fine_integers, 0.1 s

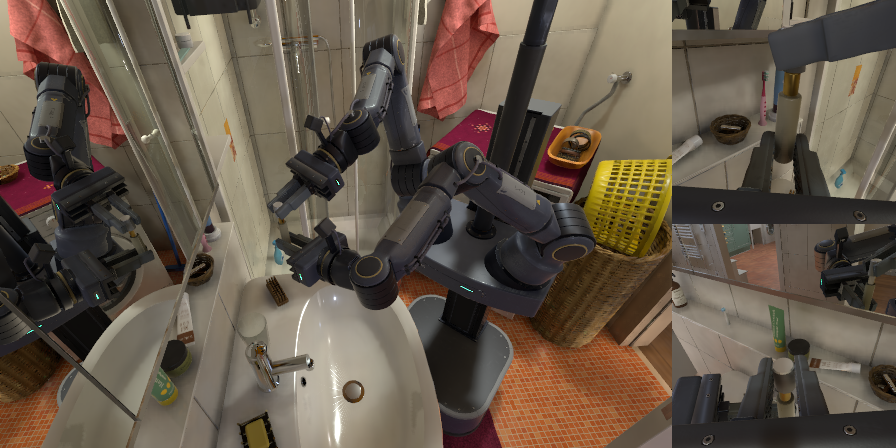R 552 -210 429, 93 -13 -34, -14 -99 0, 17. L 552 -207 347, -2 -98 -18, -100 2 0, 16. Camera 853 222 823, -55 -53 -65, -65 75 -6
55239,-21043,42868,25020,-1791,17522,1749,55238,-20673,34695,13265,-13500,11067,1563

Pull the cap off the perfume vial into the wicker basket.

55265,-20968,44068,25001,-1781,17546,28,55202,-20670,34692,13246,-13412,11049,0
